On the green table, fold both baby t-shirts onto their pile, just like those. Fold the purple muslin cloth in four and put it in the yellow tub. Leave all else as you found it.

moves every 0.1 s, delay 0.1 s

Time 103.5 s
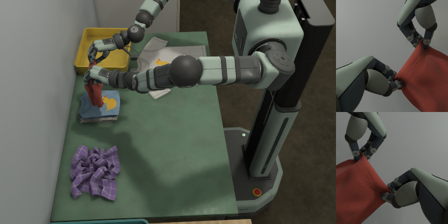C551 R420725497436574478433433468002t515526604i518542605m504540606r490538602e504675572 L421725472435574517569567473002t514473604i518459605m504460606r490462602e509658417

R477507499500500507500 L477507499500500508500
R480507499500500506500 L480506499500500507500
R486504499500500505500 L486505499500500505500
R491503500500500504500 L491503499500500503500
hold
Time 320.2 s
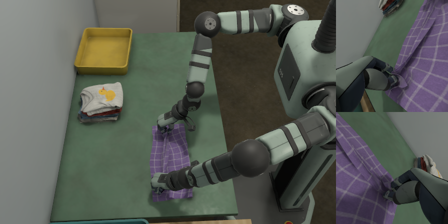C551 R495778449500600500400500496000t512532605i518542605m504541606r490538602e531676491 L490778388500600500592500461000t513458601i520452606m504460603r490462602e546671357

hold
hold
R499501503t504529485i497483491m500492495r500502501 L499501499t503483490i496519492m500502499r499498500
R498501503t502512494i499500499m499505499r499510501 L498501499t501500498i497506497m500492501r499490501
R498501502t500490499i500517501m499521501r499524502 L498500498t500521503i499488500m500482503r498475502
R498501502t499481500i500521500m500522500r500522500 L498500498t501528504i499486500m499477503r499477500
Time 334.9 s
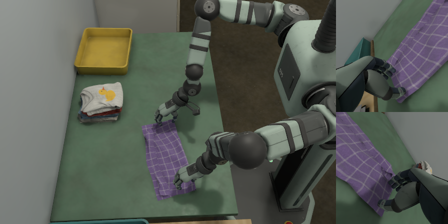C551 R495774459498600499403498476040t513513605i517566605m504565605r489567602e532669506 L512774392498600499598502521039t512486605i517435605m503434605r490434602e544668361

R501509501 L502509500
R501510501 L502510500
R502511500 L501509501
R502508500 L501507501
R501505501 L501505500
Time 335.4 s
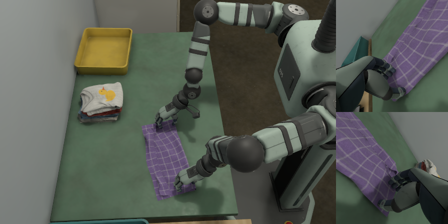C551 R496779459498600500403498476040t513513605i517566605m504565605r489567602e531673505 L513779393498600499598502521039t512486605i517435605m503434605r490434602e543672361

R501504501 L502503500t501500500
Rt500501500
hold
Lt501502500
Rt500502500i500498500m500498500r500498500 Lt501499500i500501500m500502500r500502500
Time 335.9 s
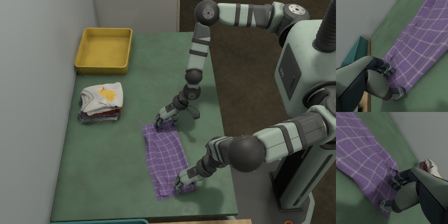C551 R496780459498600499403498476040t512512604i517566605m504565605r489567602e531674505 L513780393498600500598502521039t512486604i517435605m503434605r490434602e543673361

R502504501t500505500i500495500m500495500r500495500 L501503500500500501500t501496500i500505500m500505500r500505500
Rr500494500 Lr500505500
R501504501500500501500i500495500m500495500r500494500 Li500505500m500505500r500506500
Rt501505500i500495500m500495500r500494500 L501503500499500501500t501496500i500504500m500505500r500506500
Ri500495500m500495500r500494500 Li500504500m500505500r500506500
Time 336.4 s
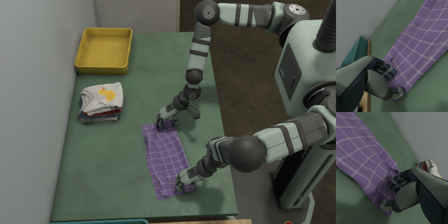C551 R496780459498600499403498476033t512514604i517559605m504559605r489559603e531674505 L513780393498600499598503521032t512485604i517440605m503440605r490441602e543673361

R501504501500500502500i500495500m500495500r500494500 L500503500t500496500i500504500m500505500r500506500
Rt501505500i500495500m500495500r500494500 L500503500500500502500t500495500i500504500m500505500r500506500
R501504501499500502500t500506500i500495500m500495500r500494500 Li500504500m500505500r500506500
R500504501499500502500i500495500m500495500r500494500 L501503500499500502500t501495500i500504500m500505500r500506500
R500505501499500503500t501506500i500495500m500495500r500494500 L500503499499500503500t501495500i500504500m500505500r500506500
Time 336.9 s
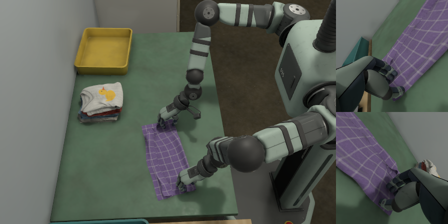C551 R496780459496600499403496476024t512516605i517553605m504552605r489551603e531674505 L513779393496600499598504521024t512483604i517446605m503447605r490449603e543673361

Rt501507500i500495500m500495500r500494500 Lt501494500i500504500m500505500r500506500
R501505501500500502500t501502500i500495500m500495500r500494499 L501504500499500502500t501494500i500505500m500505500r500506499
R500505501500500502500i500495500m500495500r500494499 Lt501494500i500505500m500506500r500506499
Ri500494500m500495500r500494500 Lt501494500i500505500m500506500r500506500
Ri500494499m500495500r500495500 L500504499500500501500t501494500i500505500m500506500r500505500
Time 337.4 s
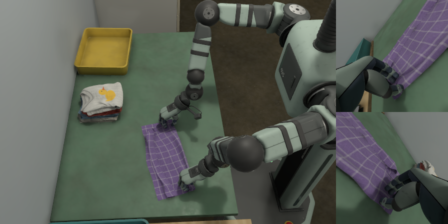C551 R496780459493600498403493476015t512517604i517546606m504545606r489542602e531674505 L513779393493600498598507521012t512479604i517452605m503455606r490458602e543674362

Ri500494499m500494500 Lt501494500i500505500m500506500
R501505501t501504500i500498500m500498500 Lt501494500i500505499m500505499
Rt502517497i499493497m500497498 Li500506499m500504499
Rt503529492i499486494m501494496 Lt501496500i500501500
Rt504534486i498483491m501491495 Lt502484495i499507497m501506497
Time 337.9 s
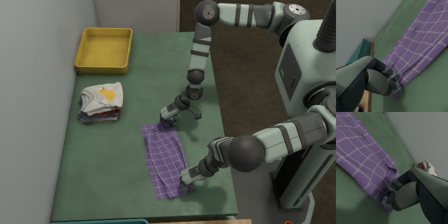C551 R496780459493600498403493476001t513525604i517537604m504539605r489538602e531674505 L513779393492600499598508521003t512475605i518459605m503460606r490462602e543674361

Rt503526488 Lt503472489i499513494m501510495
Ri498484491m500492496 Lt505465483i498518491m502512493
Rt505522489
Rt505523489 Lt505468484
Lt505469484i498517491
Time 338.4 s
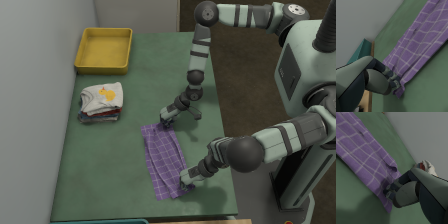C551 R496780459492600498403492476000t511535601i517535603m504536603r489538602e531675505 L512779393492600498597509521000t512470604i518461604m503462605r490462602e543674361

Lt505469484
Lm502509494
R501501501t505520490i498488493m500495497r500501500
R501497500500500498500t503507497i500501500m499506501r499510502
R501494500501500497500t502488502i501518502m499519502r499518501
R501492500501500497500t501479503i501524502m499523502r499524500
R501491499501500497500t501478503i501523501m500522501r500519500
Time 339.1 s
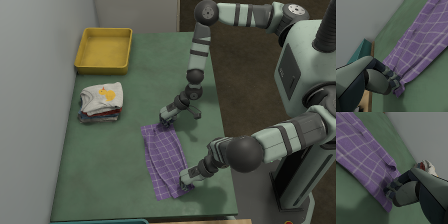C551 R496779459495600499403495476000t512536601i518541605m504542604r489546603e531673505 L512779393491600498597509521000t512470604i518461605m503462605r490462602e543674361

R500493499501500496500i499515500m500514500r501510499
R500495500r501504499
R500497500500500498500t500498500
hold
R500500500500500500500
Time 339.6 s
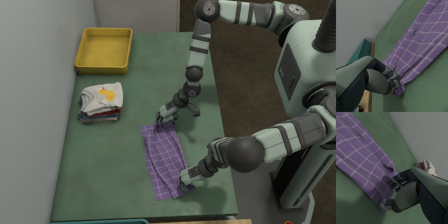C551 R496776459500600500403500476038t513514604i518564605m503565605r489564602e531670505 L512779393491600498597509521000t512470604i518461605m503462605r490462602e543674361

Li497518490
hold
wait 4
R500502500
R500505500
R499507500
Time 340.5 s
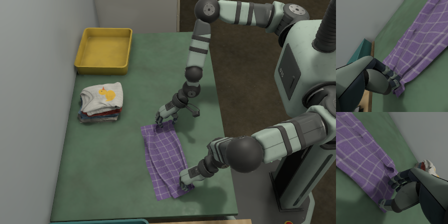C551 R496777459500600500403500476038t513514604i518564605m503565605r489565602e531671505 L512779392491600498597509521000t512469604i518460605m503462605r490462602e543674361

R499507500
R499507500
R500507501
R500504501
Ri500501500
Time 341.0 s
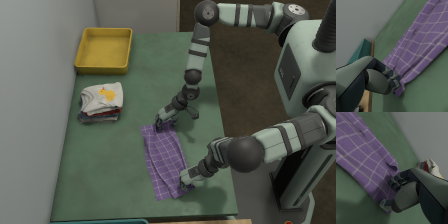C551 R495780458500600500403500476037t513514604i518564605m503564605r489565602e531673504 L512779392491600498597509521000t512469604i518460605m503462605r490462602e543674361

hold
Lt505469484
Rt500502500i500499500m500499500r500498500
Rt500505500i500496500m500496500r500495500
hold
Ri500496500m500496500r500495500
R501503501t500504500i500495500m500496500r500495500
Rt500504500m500496500r500495500
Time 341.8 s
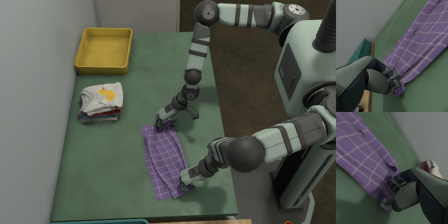C551 R495780458500600500403500476032t513516604i518561605m503561605r489560602e531674504 L512779392491600498597509521000t512469604i518460605m503462605r490462602e543674361

Rt500504500i500495500m500496500r500495500
Rt500505500i500495500m500496500r500495500
Ri500495500m500496500r500495500
Rt500505500i500495500m500496501r500495500
Rt500505500i500495500m500496501r500495500
